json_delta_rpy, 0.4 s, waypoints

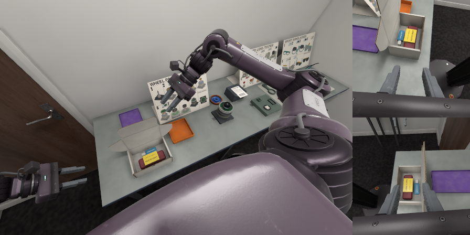R 449 -182 1237, -1 72 -69, 100 0 -1, 40. L 406 221 1099, 0 -72 -69, -100 0 0, 40. Base. Head -30 54. Camera 118 -35 1647, 51 -30 -81, -50 -87 0

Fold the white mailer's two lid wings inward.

{"right": {"position": {"x": 0.4, "y": -0.1, "z": -0.1}, "rotation": {"roll": 0.0, "pitch": 0.1, "yaw": 0.0}}, "left": {"rotation": {"roll": 0.2, "pitch": 0.1, "yaw": 0.2}}, "base": {"forward": -3.9, "left": 24.7, "turn_left": -5.3}}
